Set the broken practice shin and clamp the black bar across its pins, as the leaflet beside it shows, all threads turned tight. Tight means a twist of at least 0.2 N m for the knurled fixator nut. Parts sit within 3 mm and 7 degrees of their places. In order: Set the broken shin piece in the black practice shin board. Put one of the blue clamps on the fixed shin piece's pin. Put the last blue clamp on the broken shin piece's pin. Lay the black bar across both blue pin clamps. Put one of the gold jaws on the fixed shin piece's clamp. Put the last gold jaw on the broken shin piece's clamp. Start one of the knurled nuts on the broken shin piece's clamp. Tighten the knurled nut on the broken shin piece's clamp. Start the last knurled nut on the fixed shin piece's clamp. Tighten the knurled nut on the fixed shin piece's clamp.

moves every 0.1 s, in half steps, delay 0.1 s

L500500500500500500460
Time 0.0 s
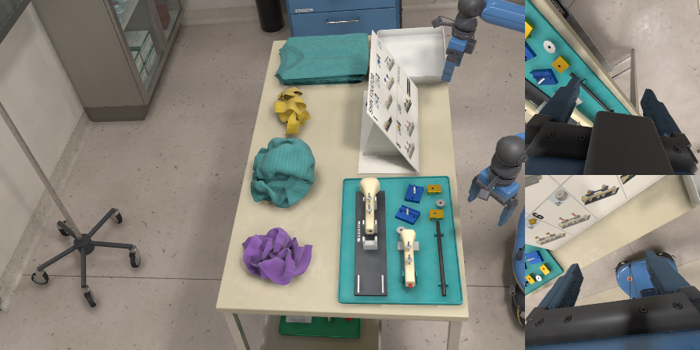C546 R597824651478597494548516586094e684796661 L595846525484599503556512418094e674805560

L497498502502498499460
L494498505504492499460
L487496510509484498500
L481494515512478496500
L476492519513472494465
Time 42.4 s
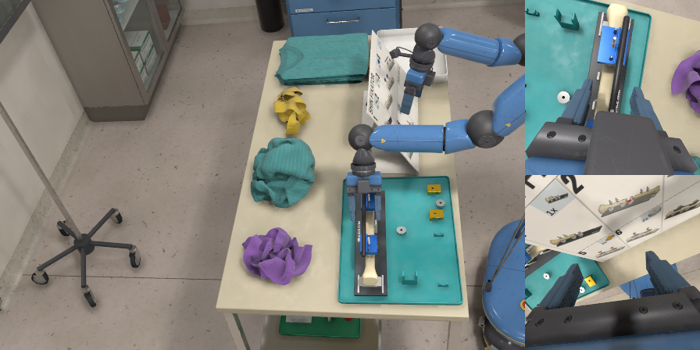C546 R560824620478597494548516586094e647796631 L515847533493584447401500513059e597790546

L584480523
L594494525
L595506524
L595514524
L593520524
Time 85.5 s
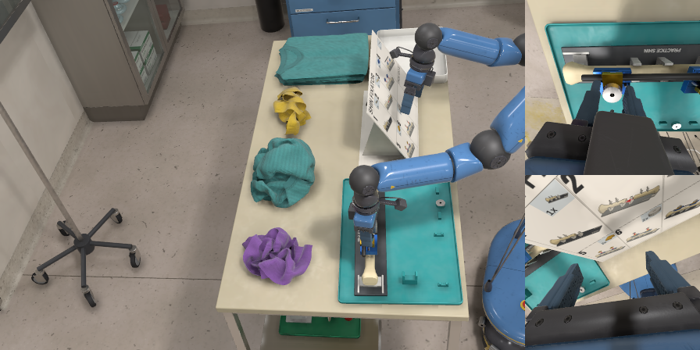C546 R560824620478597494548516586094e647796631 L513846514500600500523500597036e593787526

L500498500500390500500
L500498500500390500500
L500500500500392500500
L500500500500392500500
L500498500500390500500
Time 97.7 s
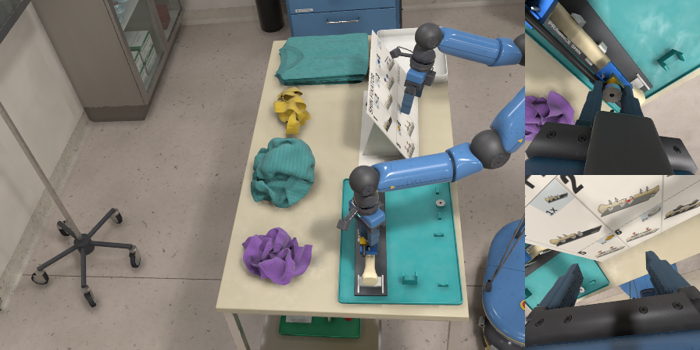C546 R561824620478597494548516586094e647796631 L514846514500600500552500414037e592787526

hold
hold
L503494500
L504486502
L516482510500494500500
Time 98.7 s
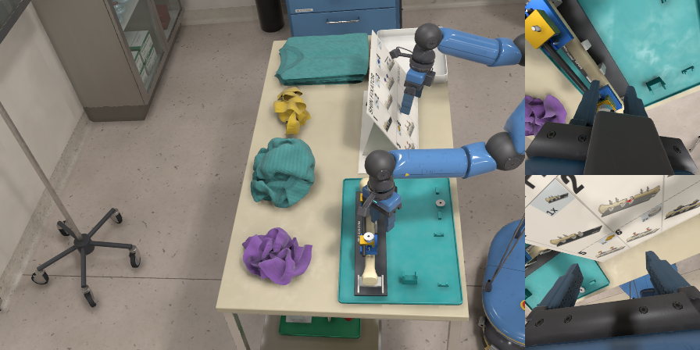C546 R560824620478597494548516586094e647796631 L526843524500600500568500426039e603794530

L577526559500466500500
L576528557500466497500
L576530557500468497500
L574532558500468500500
L576532557500466500500
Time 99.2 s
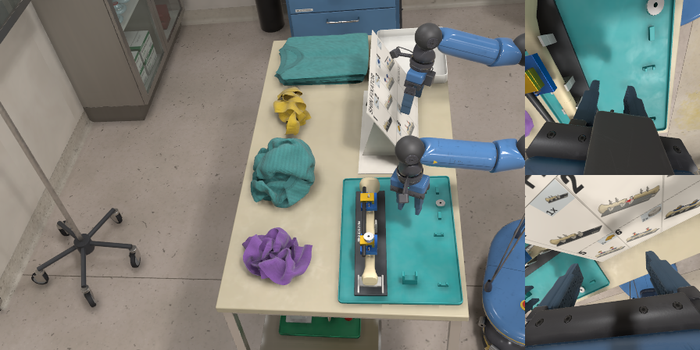C546 R560824620478597494548516586094e647796631 L548850540500600499587500451039e625803536

L575532556502466499500
L572532555502466499500
L571532554500468500500
L559526545500474500500
L542518531503480500500
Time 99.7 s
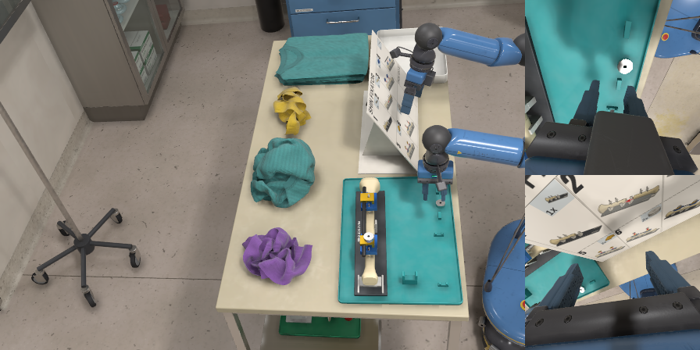C546 R561824620478597494548516586094e647796631 L568859555500600499598500481039e643805536

L524510517503488500500
hold
hold
hold
L500504500499500498494
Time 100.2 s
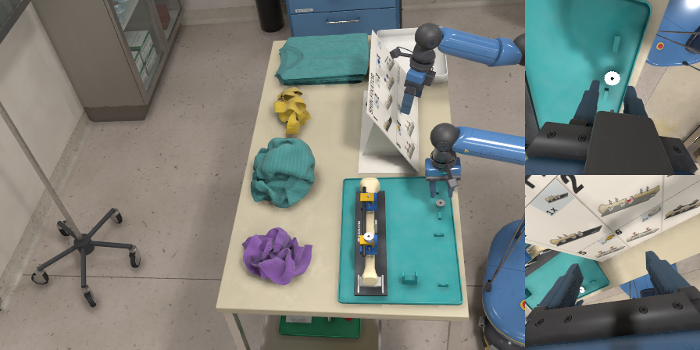C546 R560824620478597494548516586094e647796631 L572861558500600500599500488039e648805534

L500510500
L500516500
L498524501
L498530501
L500532500
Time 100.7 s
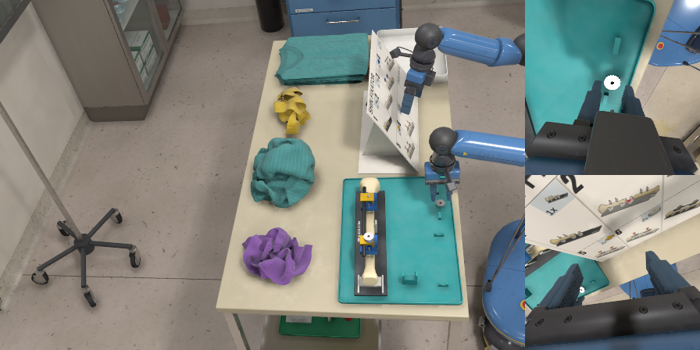C546 R561824620478597494548516586094e647796631 L572866558501600500599499488033e648805534

L500532500
L500530500
L500520500
L500512500
hold
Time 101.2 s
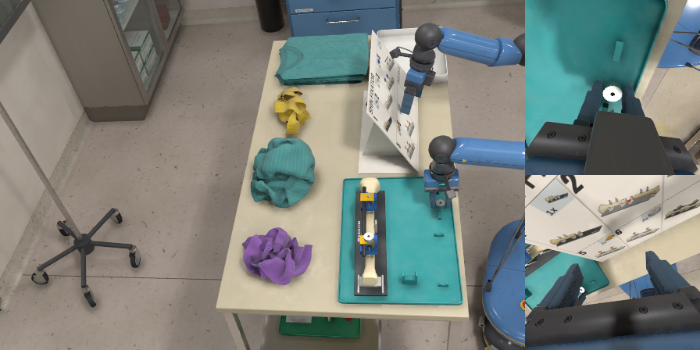C546 R560824620478597494548516586094e647796631 L572873558501600500599499488033e647805535

hold
hold
hold
L500500500500500500467
hold
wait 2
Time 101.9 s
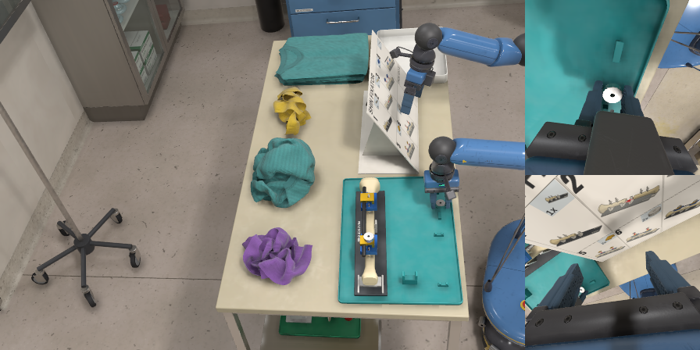C546 R561824620478597494548516586094e647796631 L572874558501600500599499488026e647805535

L500498500
L500490500
L497480500500496500500
L489466499500486500500
L478454497500476500500
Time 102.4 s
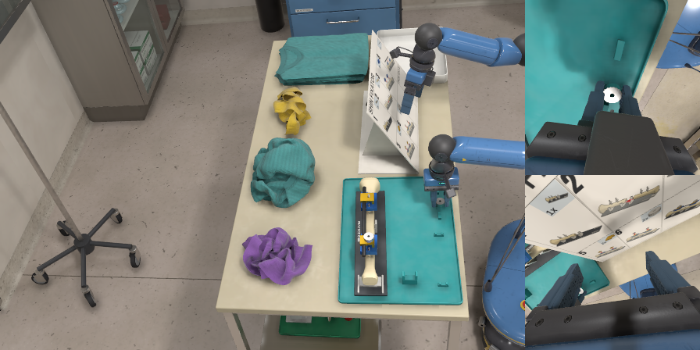C546 R560824620478597494548516586094e647796631 L571871558501600500600499491026e647805535

L466452496500468500500
L458456495500464500500
L451460496500464500500
L448462495500464500500
L447464494500464500500
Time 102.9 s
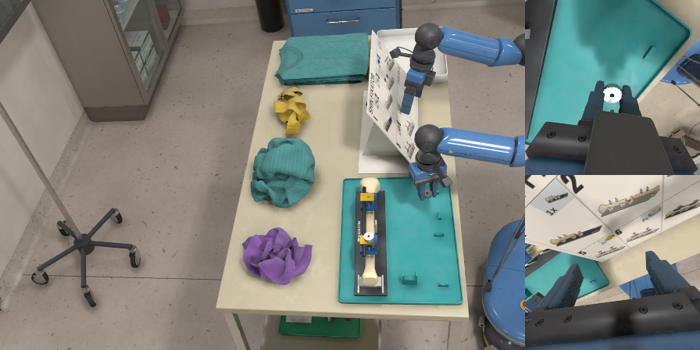C546 R560824620478597494548516586094e647796631 L560859557500600500598500522026e639805537

L447464494500464500500
L447466494500464500500
L447466494500464500500
L447466494500464500500
L444468493498464501500
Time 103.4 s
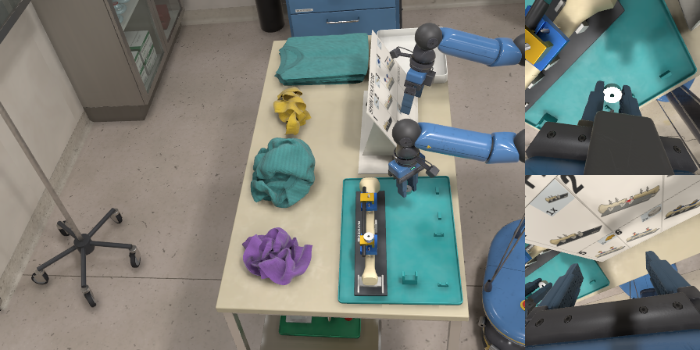C546 R561824620478597494548516586094e647796631 L545849555500600500584499554026e624802539

L445468495498464501500
L445468495500462500500
L444470493500462500500
L444470493500464500500
L447470494501466502500
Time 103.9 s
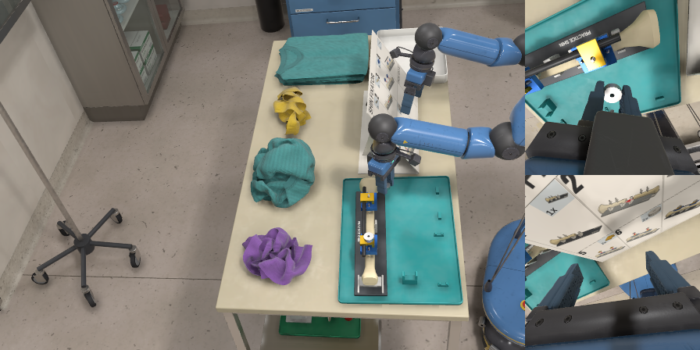C546 R560824620478597494548516586094e647796631 L529841554501600500560500580026e608797541

L449472494501468502500
L461478495498474501500
L475486497498482501500
L489492499
hold
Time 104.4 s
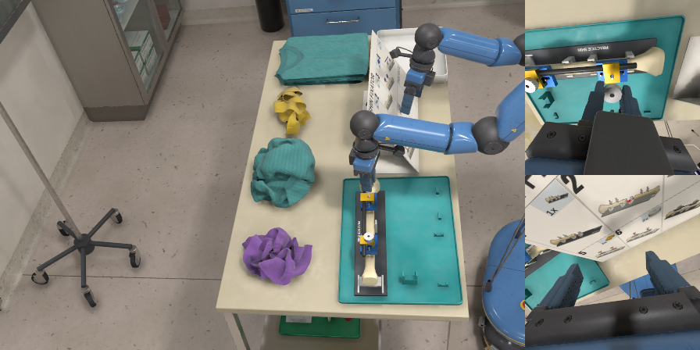C546 R560824620478597494548516586094e647796631 L519835552500600500539500592026e597791542

hold
hold
L500512500
L500524500
L501536502
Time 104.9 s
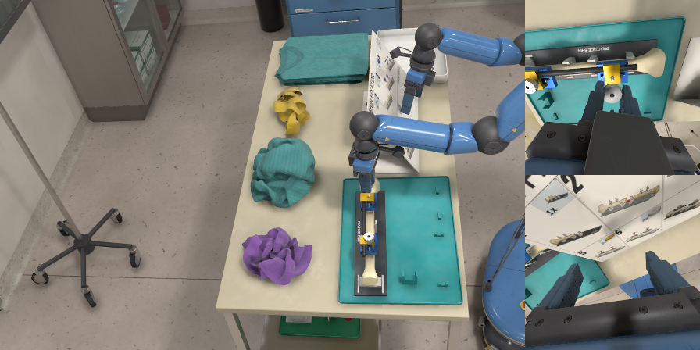C546 R561824620478597494548516586094e647796631 L519837552500600500539500592026e597790542

L503542500
L503534500502500499500
L502522499
L500512500
L500506500500506500500
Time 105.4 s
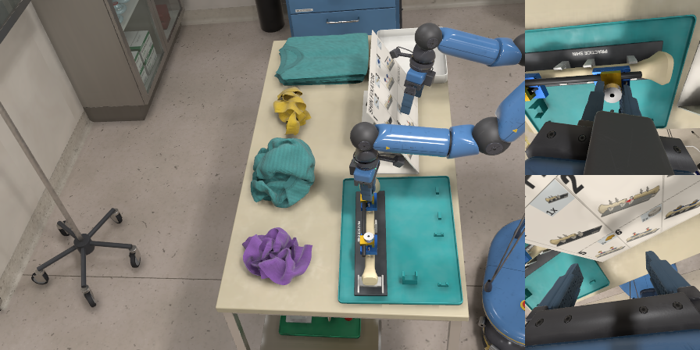C546 R560824620478597494548516586094e647796631 L519846552500600500539499592026e598791541

L500502500498542501500
L500502500498580501500
L500502500500596500500
L500502500500600500500
L500502500498602501500
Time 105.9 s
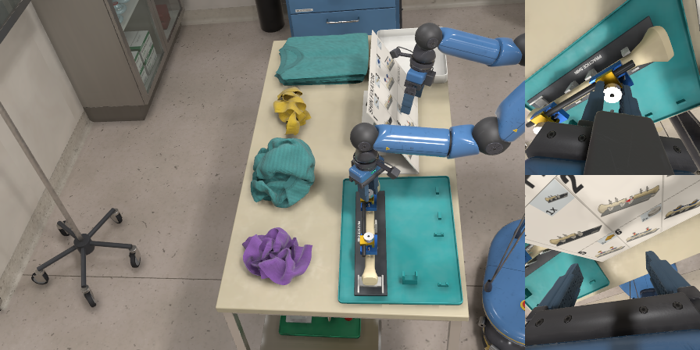C546 R561824620478597494548516586094e647796631 L519846552501600501583499555026e598791541

L500502500500602500500
L500502500500602500500
L500502500500600500500
L500502500500600500500
L500502500501600502500
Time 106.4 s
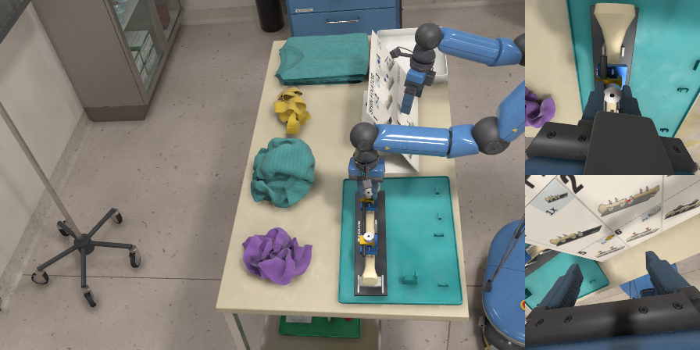C546 R561824620478597494548516586094e647796631 L519846552501600500593499464026e597791542

L500502500501600502500
L500502500500600500500
L500502500500600500500
L500502500500594500500
L500502500500558500500
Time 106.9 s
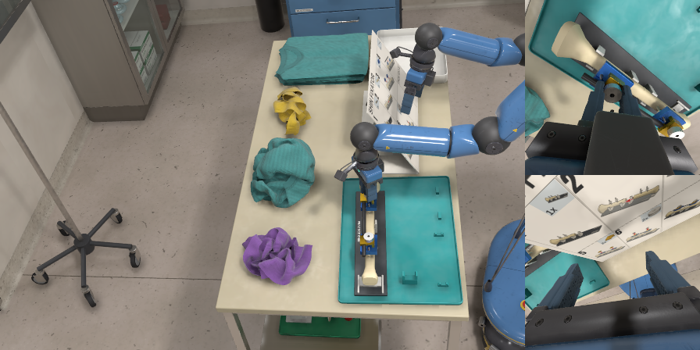C546 R561824620478597494548516586094e647796631 L518846552500600499526499403026e598791542

L500502500502522499500
hold
hold
L500502500500498500510
hold
hold
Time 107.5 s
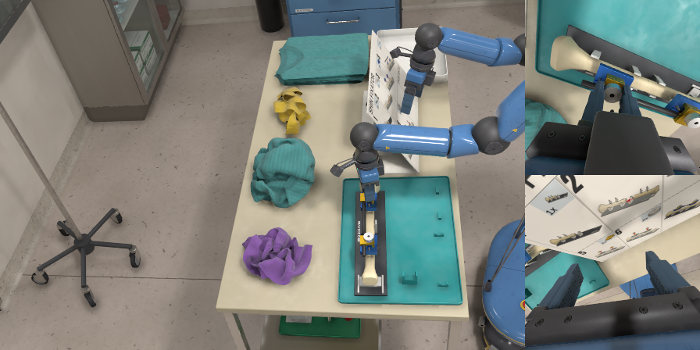C546 R561824620478597494548516586094e647796631 L518846552500600499508499400026e597791542

hold
L500502500
hold
L500500500501492502500
L500498500501454502500
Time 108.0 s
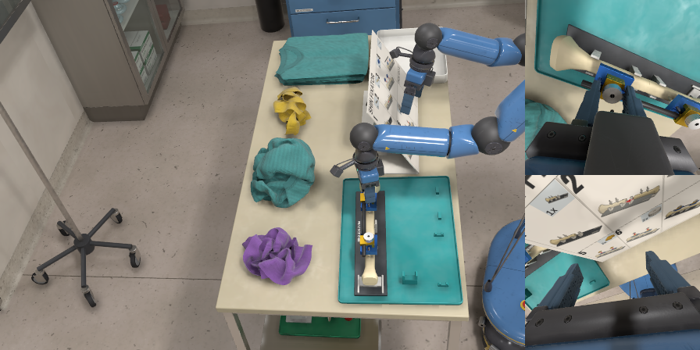C546 R560824620478597494548516586094e647796631 L518846552500600499509499400036e598791542

L502498499500412500500
L500498500500394500500
L500500500500392500500
L501500502500390500500
L501500502500390500500
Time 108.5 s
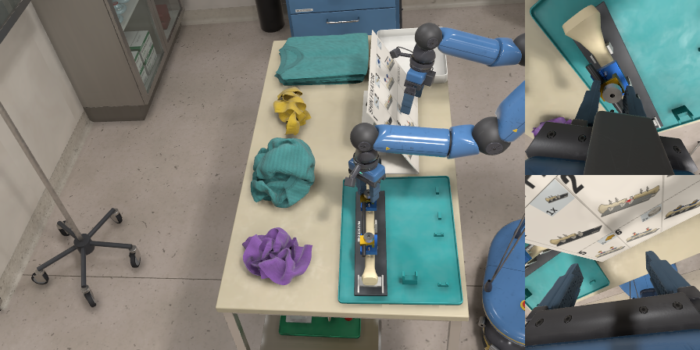C546 R560824620478597494548516586094e647796631 L518846552500600500575500434036e598791542

L500498500500390500500
L500498500500392500500
L502498499500390500500
L502500499500390500500
L500500500500390500500
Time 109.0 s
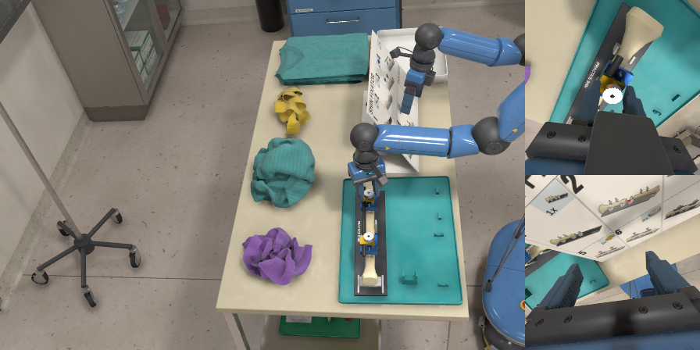C546 R561824620478597494548516586094e647796631 L518846552500600500595500531036e598791542

L500500500500390500500
L501498502500390500500
L501498502500390500500
L500498500500392500500
L500500500500392500500
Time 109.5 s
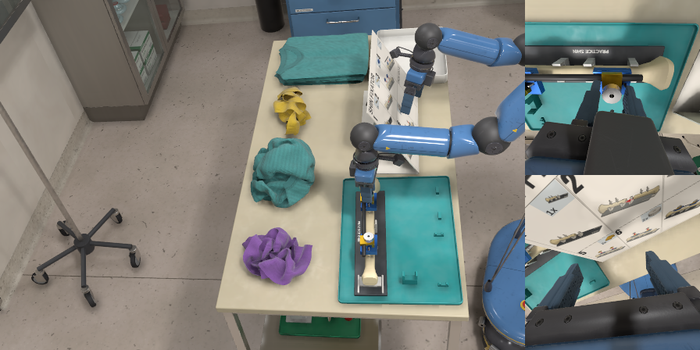C546 R560824620478597494548516586094e647796631 L519846553500600500521500598036e598791542

L500500500500390500500
L500500500501390502500
L502498499501390502500
L502498499500390500500
L500498500500390500500
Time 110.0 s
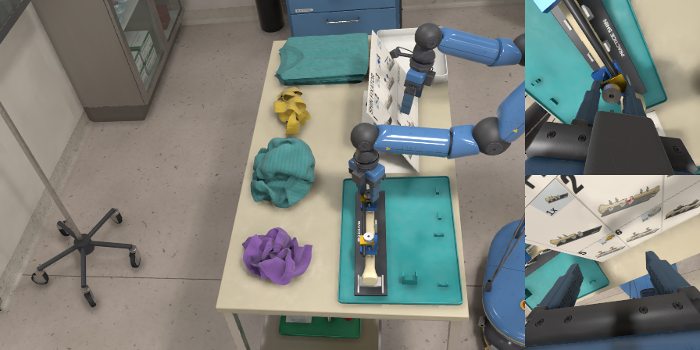C546 R560824620478597494548516586094e647796631 L518846552500600500426500568036e598791541

L500500500500390500500
L500500500500390500500
L500498500500392500500
L500498500500392500500
L500500500500390500500
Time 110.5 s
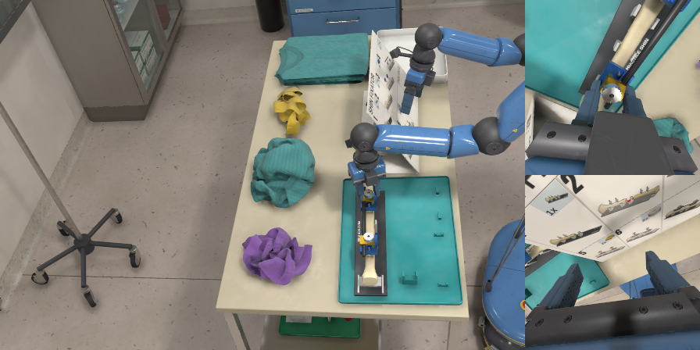C546 R560824620478597494548516586094e647796631 L518846552500600500405500470036e598791542

L501500502500390500500
L503498500500398500500
L502498499500436500500
hold
L500500500
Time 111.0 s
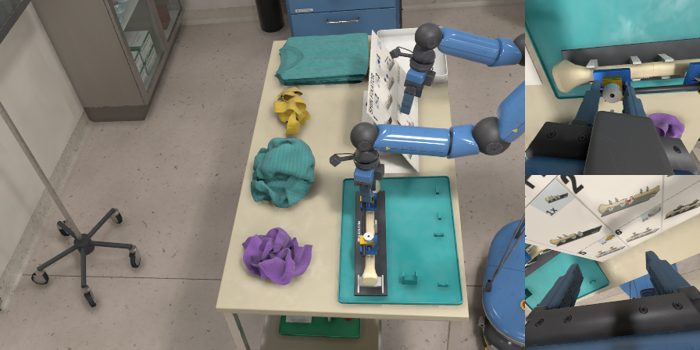C546 R560824620478597494548516586094e647796631 L519846552500600500464500407036e598791541

hold
L500500500500500500464
hold
hold
hold
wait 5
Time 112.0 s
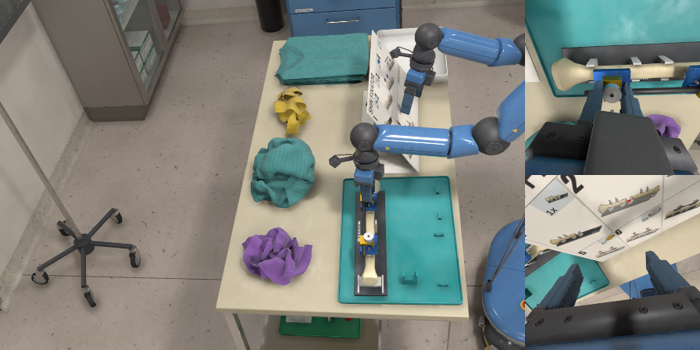C546 R560824620478597494548516586094e647796631 L518846552500600500465500406026e598791541

hold
L501498502500508500500
L501498502500546500500
L500500500500588500500
L500498500500606500500
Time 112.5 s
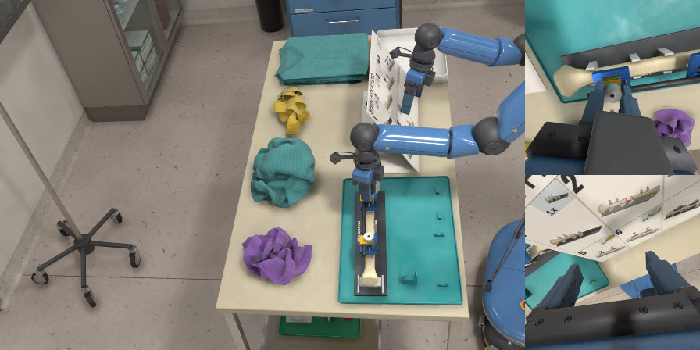C546 R560824620478597494548516586094e647796631 L518846553500600500443500418026e598791542

L500498500500608500500
L500498500500610500500
L500500500500610500500
L500500500501610502500
L500500500501610502500
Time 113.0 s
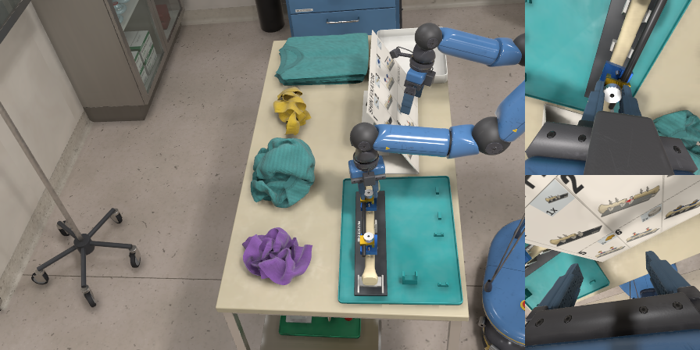C546 R560824620478597494548516586094e647796631 L519846553500600500400500506026e598791542

L500500500500610500500
L500500500500610500500
L500498500500610500500
L500498500500610500500
L500500500500610500500
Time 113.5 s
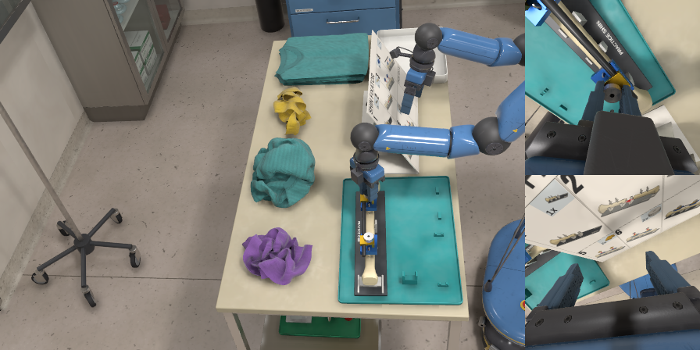C546 R560824620478597494548516586094e647796631 L519846552500600500456500590026e598791542

L500500500500610500500
L500500500500610500500
L500498500500610500500
L500498500500610500500
L500500500500608500500
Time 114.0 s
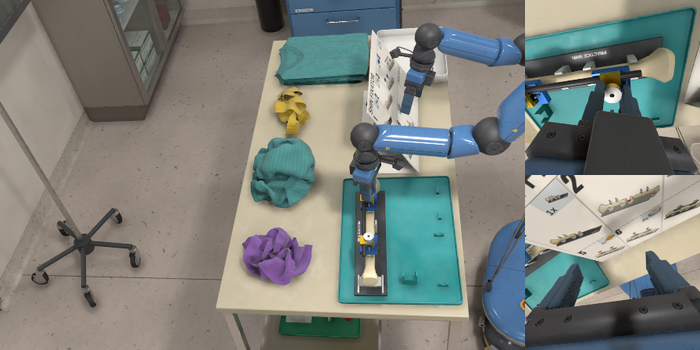C546 R560824620478597494548516586094e647796631 L519846552500600500555500583026e598791542

L500500500500608500500
L500500500500610500500
L500500500500610500500
L500498500500610500500
L500500500500610500500
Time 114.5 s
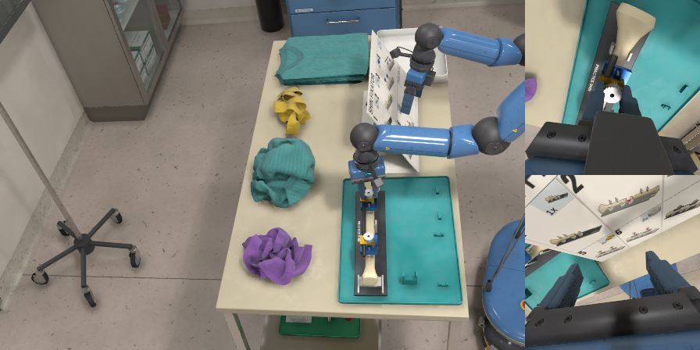C546 R561824620478597494548516586094e647796631 L519846552500600500600500495026e598791542

L500500500500610500500
L500500500500610500500
L500500500500610500500
L500500500500610500500
L500500500500602500500
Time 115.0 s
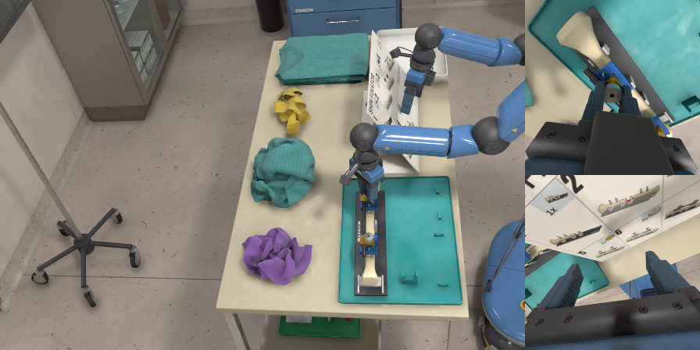C546 R561824620478597494548516586094e647796631 L518846552501600500546500411026e597791542

L500498500500564500500
hold
hold
L500498500500500503500
hold
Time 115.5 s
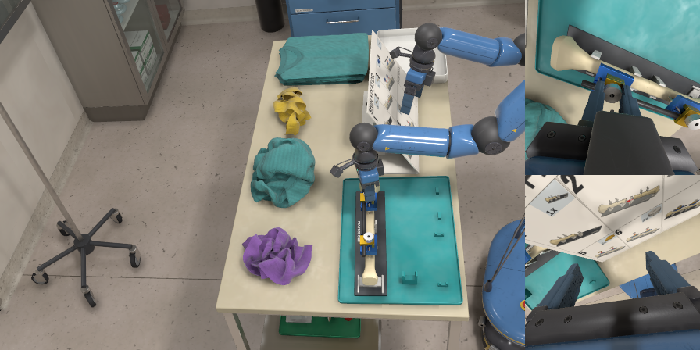C546 R560824620478597494548516586094e647796631 L518846552501600500509500400026e597791542

L500498500500500500500
hold
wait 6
L501496502500500500510
hold
hold
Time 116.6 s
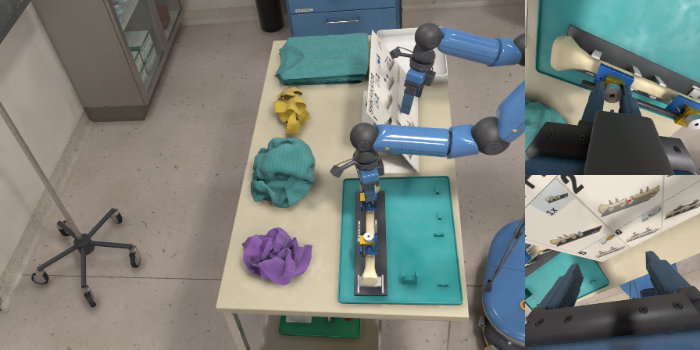C546 R560824620478597494548516586094e647796631 L518846553500600500509500400026e598791542

L502498499
hold
hold
L500500500500476500500
L500500500500432500500
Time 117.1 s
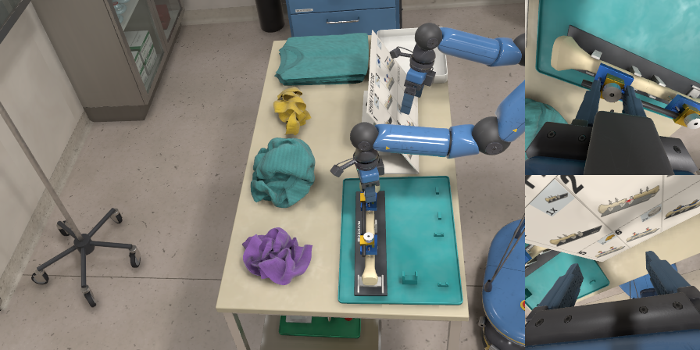C546 R561824620478597494548516586094e647796631 L519846552500600500509500400036e598791542

L500500500498400501500
L500500500498392501500
L501500502500390500500
L503498500500390500500
L502498499500390500500
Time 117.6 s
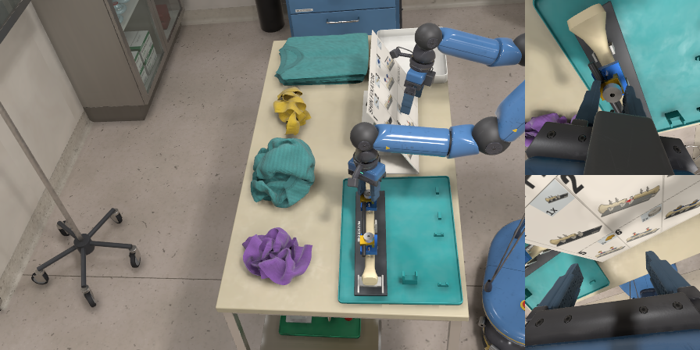C546 R560824620478597494548516586094e647796631 L519846553500600500581500442036e598791542

L500500500500390500500
L500500500500390500500
L500500500500390500500
L500500500500390500500
L500498500500390500500
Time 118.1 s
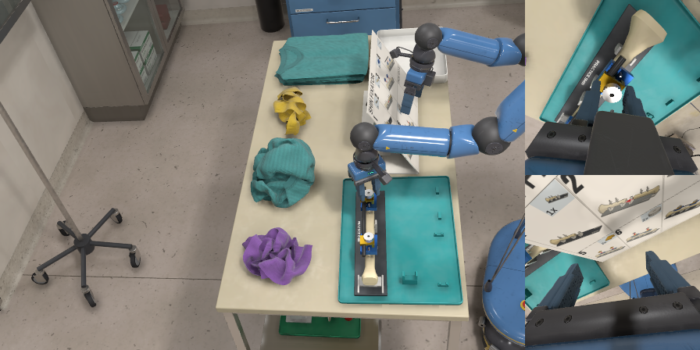C546 R560824620478597494548516586094e647796631 L519846553500600500591500541036e598791542

L500498500500392500500
L500500500500390500500
L500500500500390500500
L500498500500390500500
L500498500500392500500
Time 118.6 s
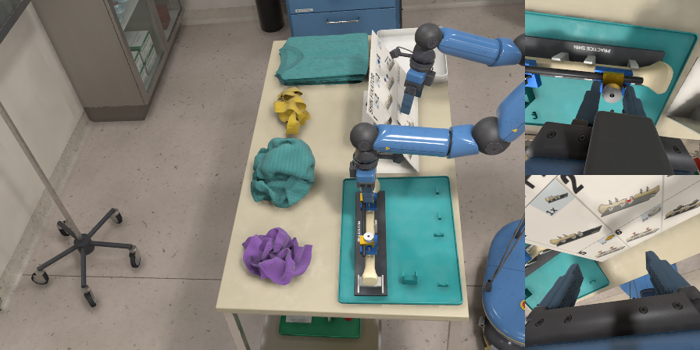C546 R560824620478597494548516586094e647796631 L518846553500600500510500599036e598791542

L503500500500392500500
L503500500500390500500
L500500500500390500500
L500498500500390500500
L500498500500390500500
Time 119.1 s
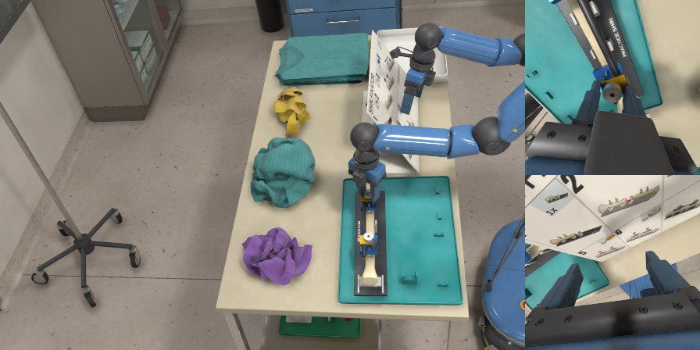C546 R561824620478597494548516586094e647796631 L519846553500600500420500559036e598791542

L500500500500392500500
L500500500498390501500
L500500500498390501500
L500500500500390500500
L502498499500390500500
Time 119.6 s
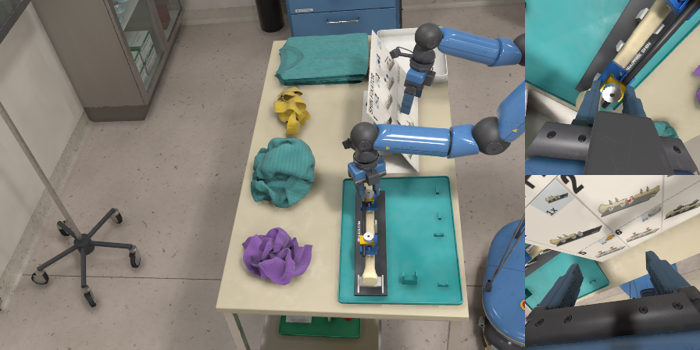C546 R560824620478597494548516586094e647796631 L518846553500600500408500460036e598791542

L502498499500390500500
L500500500500416500500
L500500500500460500500
hold
hold
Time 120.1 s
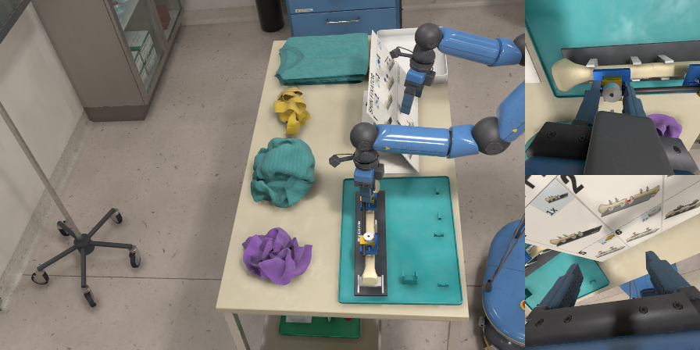C546 R560824620478597494548516586094e647796631 L518846552500600500465500406036e598791542

L500500500500500500464
hold
hold
hold
L501498502500508500500
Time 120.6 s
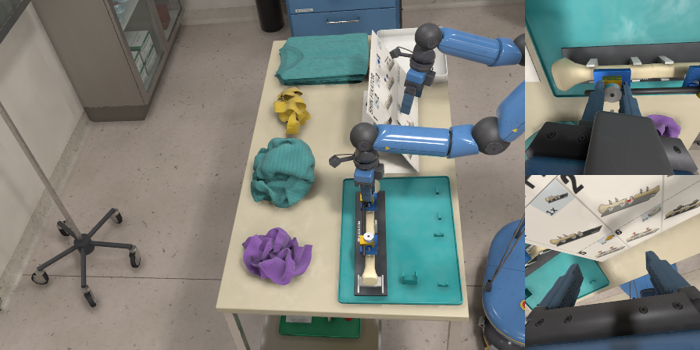C546 R560824620478597494548516586094e647796631 L518846553500600500465500406026e598791542

L501498502500546500500
L500498500500588500500
L500498500500606500500
L500498500501610502500
L500498500501610502500
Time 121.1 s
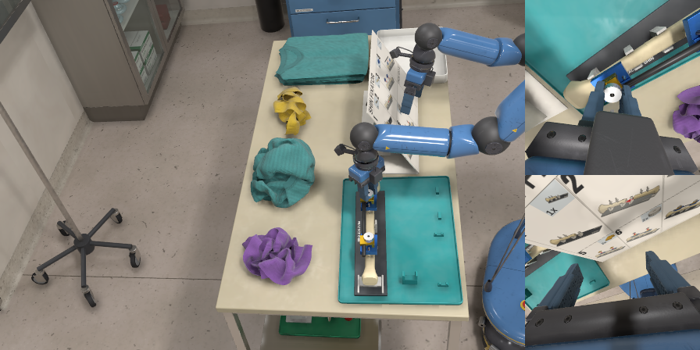C546 R560824620478597494548516586094e647796631 L518846553500600500415500447025e598791542

L500498500500610500500
L500498500500610500500
L500498500500610500500
L500498500500610500500
L500498500500610500500
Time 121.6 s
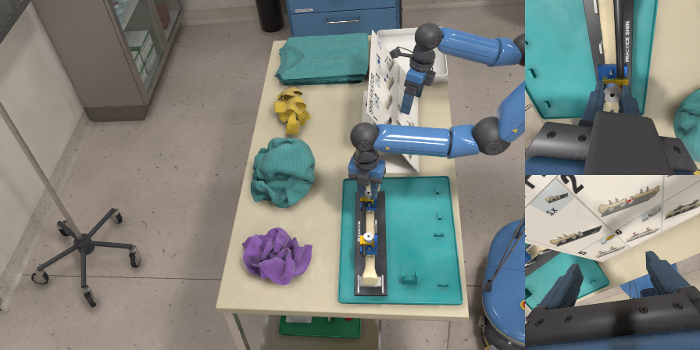C546 R560824620478597494548516586094e647796631 L519846553500600500412500547025e598791542

L500498500500610500500
L500498500500610500500
L500498500500610500500
L500498500500608500500
L500498500500608500500
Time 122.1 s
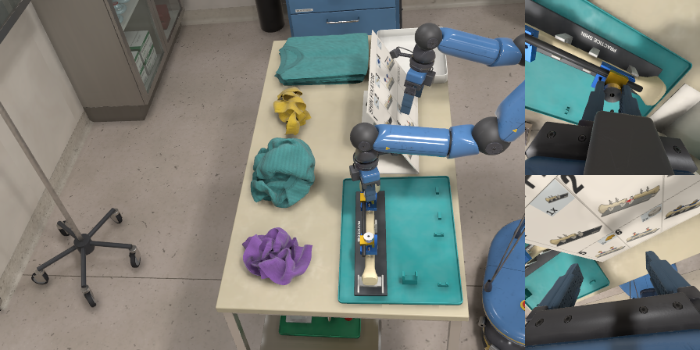C546 R560824620478597494548516586094e647796631 L519846553500600500496500600025e598791542

L500498500500610500500
L500498500500610500500
L500498500501610502500
L500498500501610502500
L500498500500610500500
